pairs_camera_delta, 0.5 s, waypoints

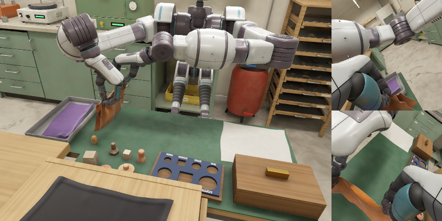R -220 -42 858, -31 77 56, 93 38 -2, 0, tips 20 55 151, 29 68 154, 6 65 152. L -186 -119 987, -34 76 55, 92 40 0, 0, tips 17 -53 150, 26 -69 153, 6 -68 153. Camera 576, 3 -85 -53

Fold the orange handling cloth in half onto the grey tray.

R: position x=+28 y=+27 z=+12 rotation rx=+0.4 ry=-0.1 rz=+0.4 grip=+1 thumb thumb_x=+6 thumb_y=+29 thumb_z=-15 index index_x=+0 index_y=-23 index_z=-11 middle middle_x=+1 middle_y=-8 middle_z=-4 | L: position x=+28 y=+28 z=+12 rotation rx=-0.2 ry=-0.5 rz=+0.7 thumb thumb_x=+8 thumb_y=-29 thumb_z=-14 index index_x=+3 index_y=+21 index_z=-9 middle middle_x=+1 middle_y=+10 middle_z=-5
